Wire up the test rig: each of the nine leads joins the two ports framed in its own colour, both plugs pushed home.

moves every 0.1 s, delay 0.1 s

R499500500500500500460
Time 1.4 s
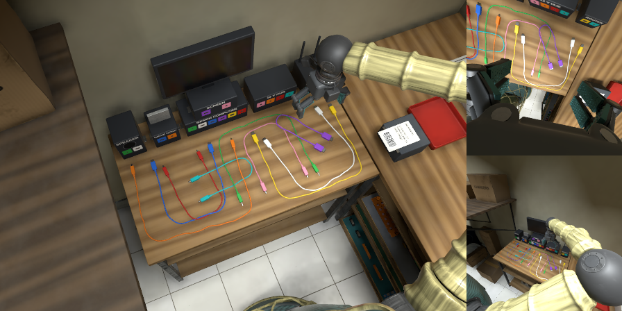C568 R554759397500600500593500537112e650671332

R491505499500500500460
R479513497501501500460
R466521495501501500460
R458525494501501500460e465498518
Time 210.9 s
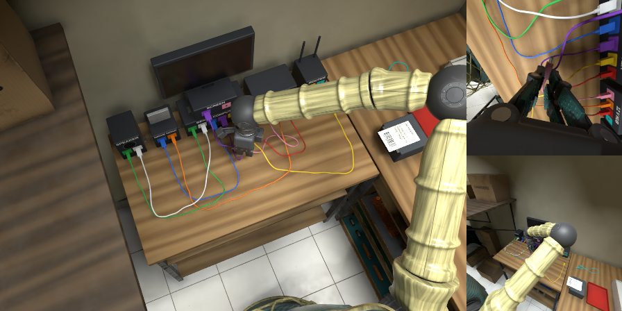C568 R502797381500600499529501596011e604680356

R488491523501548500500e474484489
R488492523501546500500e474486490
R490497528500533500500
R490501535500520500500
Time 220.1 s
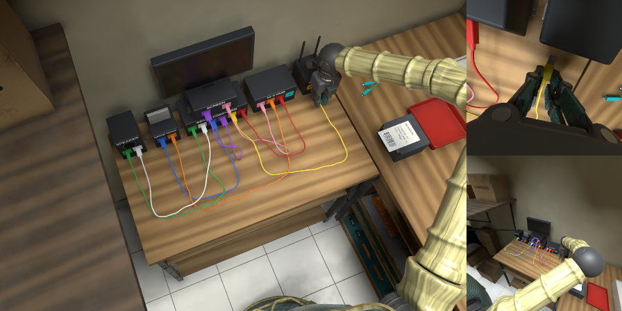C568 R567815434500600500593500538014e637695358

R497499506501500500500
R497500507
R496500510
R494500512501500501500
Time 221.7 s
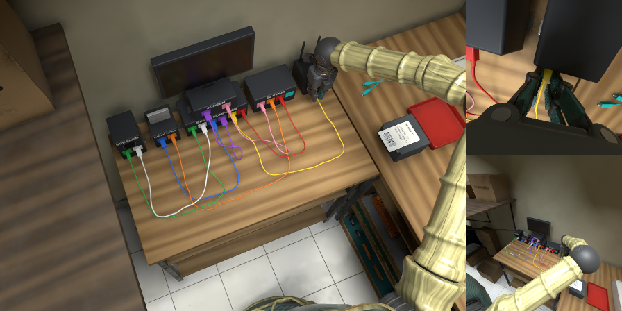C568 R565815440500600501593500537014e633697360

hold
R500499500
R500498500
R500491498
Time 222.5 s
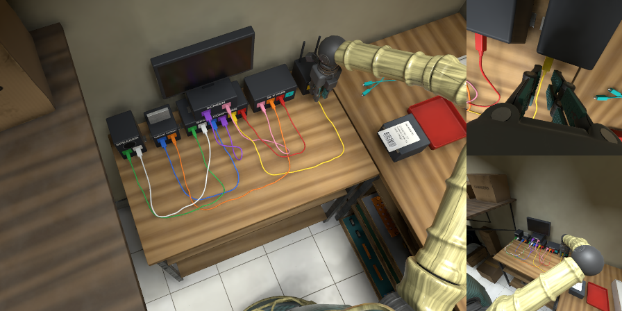C568 R569809435500600501591500542021e639693356

R543499512499467500500e538522493
R549501519499462500500e537526495
R548500520500461500500e533523494
R547499518500461500500e529522494
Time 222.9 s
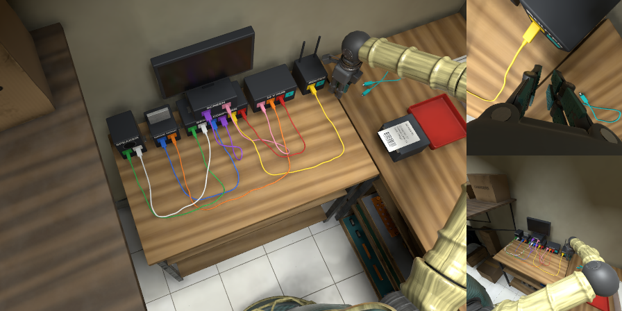C568 R589809442499600501557500582021e655703353

R547499518500461499500e525521494
R549500519500461499500e522521495
R548501520500461499500e519521496
R542504520500465500500
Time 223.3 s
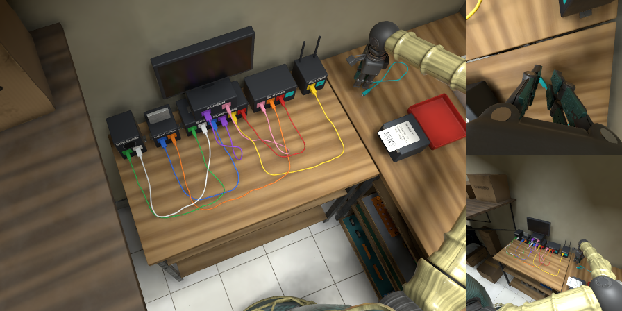C568 R607809449499600500509501600021e663710351

R534509521501471500500
R522517521501483499500
R510521519
R502514512
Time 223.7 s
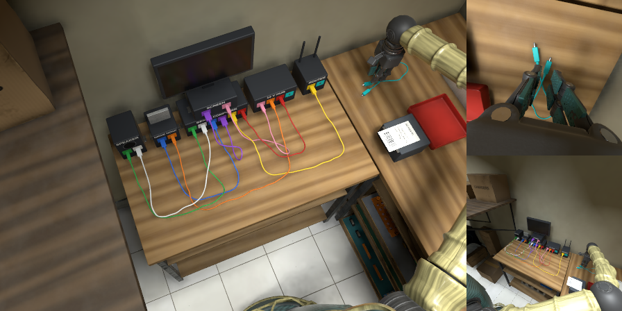C568 R621816459500600499475501597021e664719354

hold
hold
R499498499
hold
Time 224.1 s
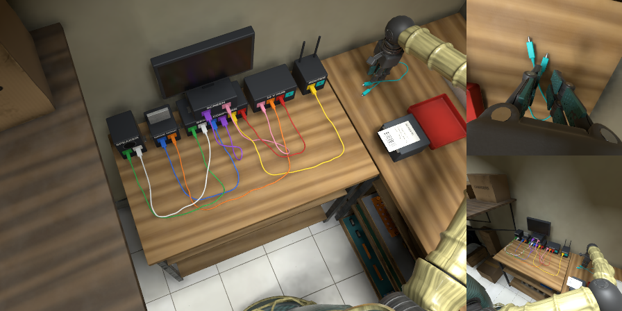C568 R621817460500600500475500597021e663720355

R499500500
hold
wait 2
R498498499
hold
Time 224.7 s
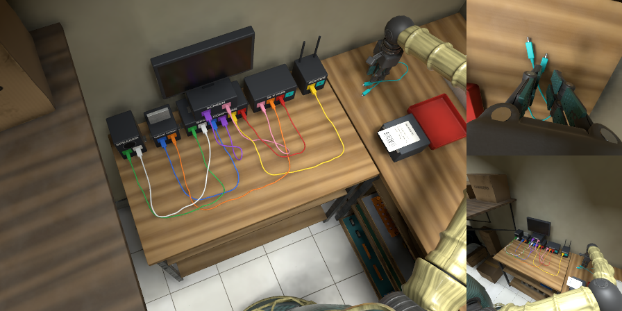C568 R621817460500600500475500597021e663719355

hold
hold
R486504495500501500500
R473508489500502500500e495499503
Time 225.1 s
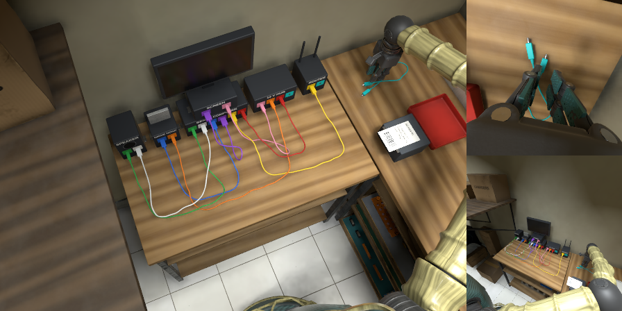C568 R620817460500600500475500597021e663719355

R466510487500502500500e493499504
R468512487500502500500e491498505
R481514492e493502505
R496515497
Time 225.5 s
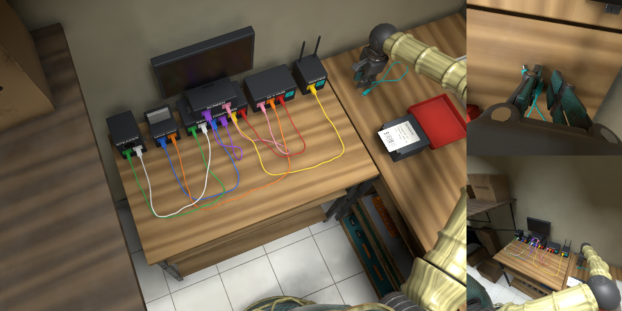C568 R608821456500600500478500598021e659718357

R508510501
R513503503
R515499503
R516499503
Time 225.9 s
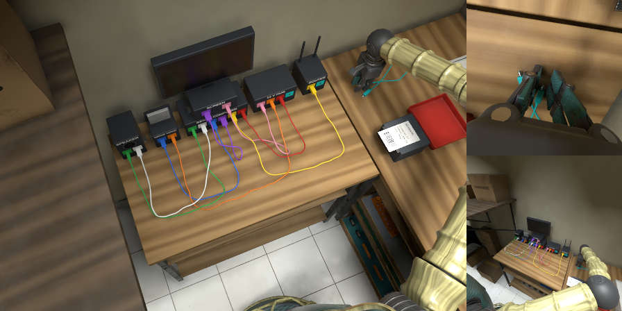C568 R609825455500600500478500598021e659720357

R516499504
R515499504
R515499503
R514499502
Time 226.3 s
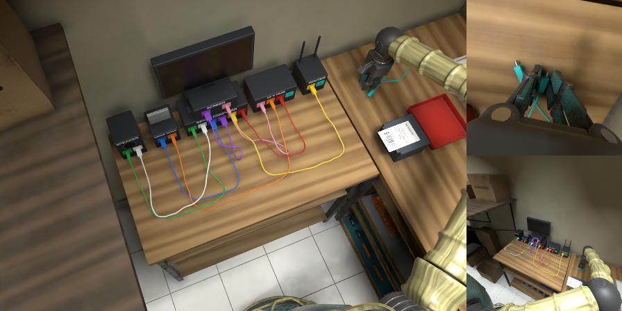C568 R617825457500600500478500598021e662722356

R509499501
hold
hold
R499499500500500500479
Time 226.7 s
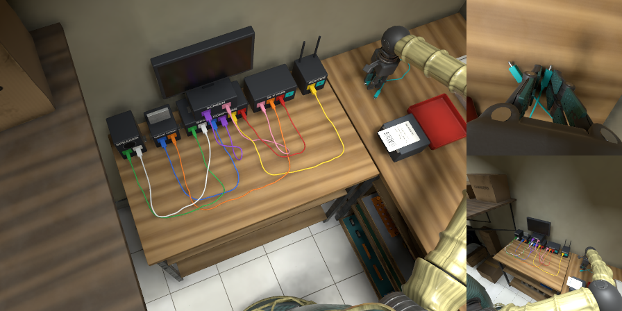C568 R620825458500600500478500598021e663722355

hold
hold
hold
hold
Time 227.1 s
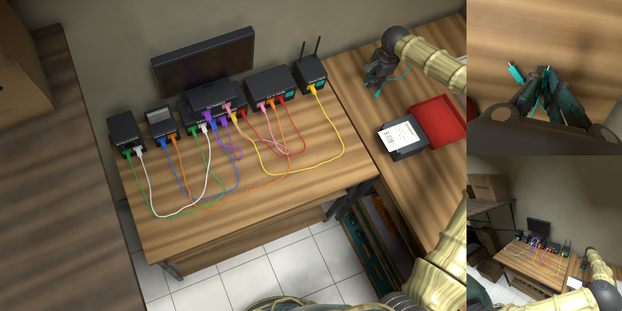C568 R620825458500600500478500598011e663722355

hold
R500499499500500500510
R500499499500500500506
hold
hold
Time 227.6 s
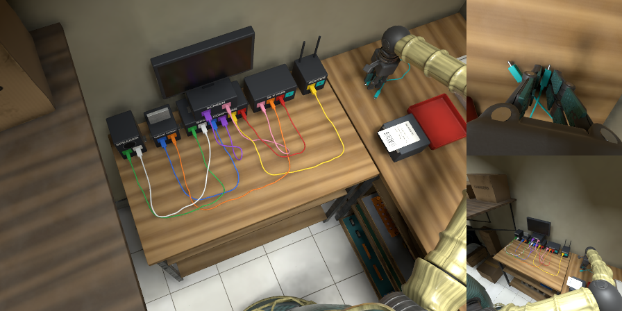C568 R621825458500600500478500598021e663722355

R502500500
R508499502
R510499502e505505499
hold
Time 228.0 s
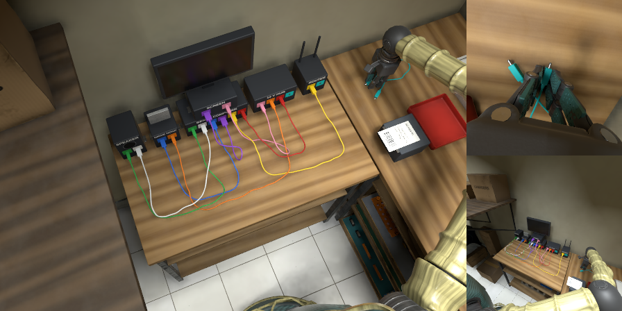C568 R622825458500600500478500598017e664722355

hold
hold
R499499499500500499483
hold
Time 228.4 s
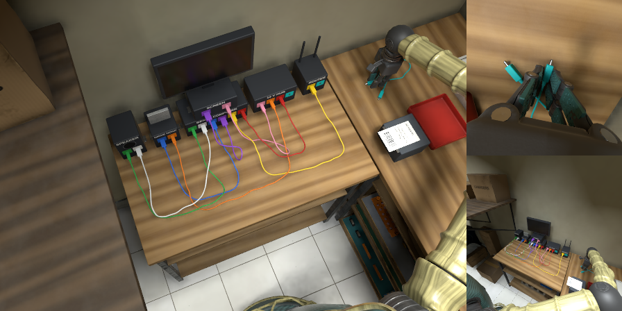C568 R623825459500600500478500598017e664723355

hold
hold
hold
hold
R501486495
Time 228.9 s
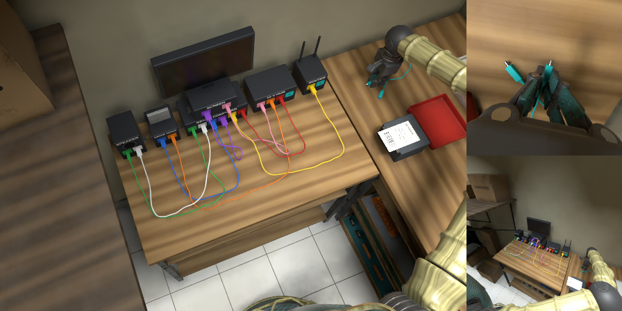C568 R624826459500600500478501598011e664723355

R501473488500501500500
R492466478500508500500
R481468469500516500500e515481481
R474471465500520500500e514482481
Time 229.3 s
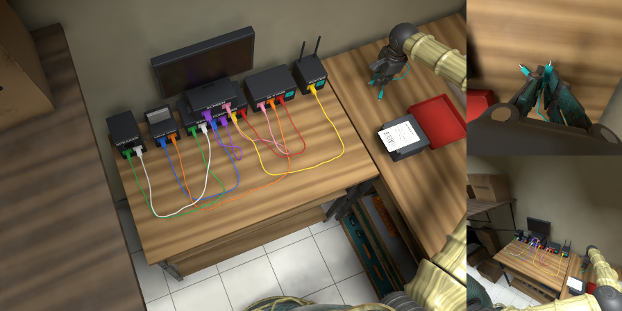C568 R622815452500600500486500599011e669718350

R472473464499520500500e510482484
R468477465499522500500e504481488
R464481467499523500500e497480493
R459486469499524500500e491480497
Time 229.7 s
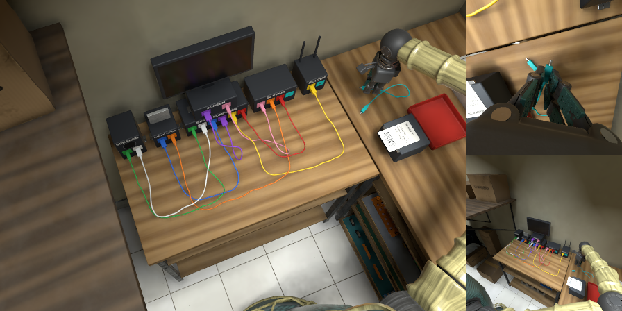C568 R609804437500600501518499598011e673710343

R456488471499524500500e486479501
R456491472499524500500e483479503
R455493472499524500500e481479503
R455498473499524500500
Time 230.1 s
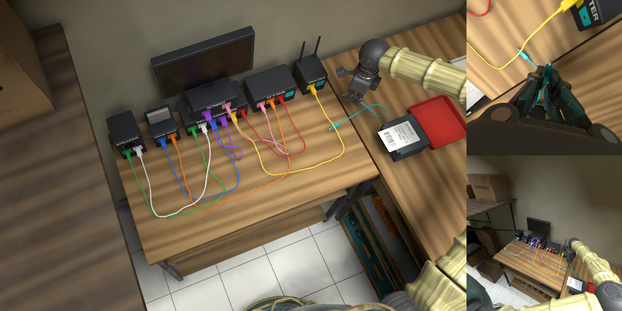C568 R588799423501600500555499583011e666698343

R455503475500524501500
R455510476500524501500e470483510
R455515477500524500500e467487513
R454518482500525500500
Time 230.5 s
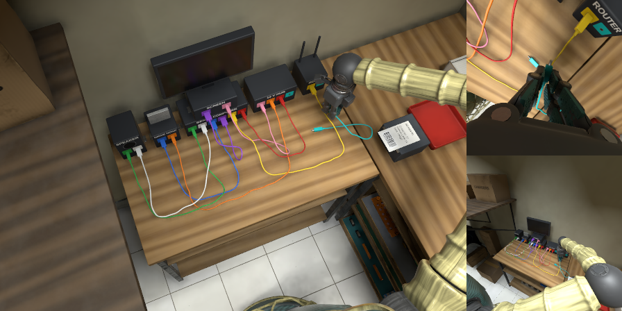C568 R571802414501600500578499562011e656692345

R455518491500525501500
R461513511500516501500
R469507530e466511522
R478505537500501501500e475516520
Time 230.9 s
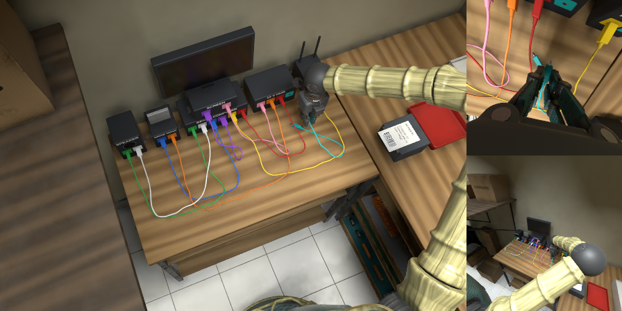C568 R553809415501600500593499538011e637687353

R486507532e481515516
R491509523
R494512514
R498510507
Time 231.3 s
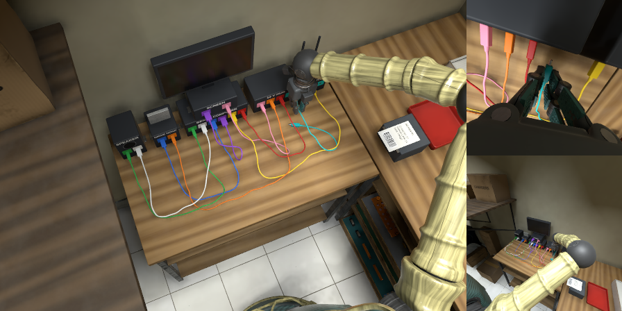C568 R547813427500600500593500537011e627695361

hold
hold
hold
hold
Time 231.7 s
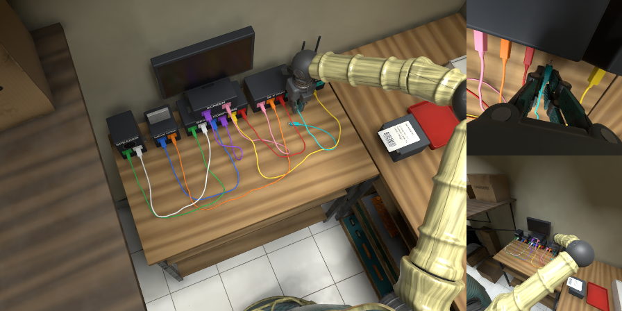C568 R547814428500600500593500537011e627695361

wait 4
R500500500
hold
hold
hold
R510491495
R522484493
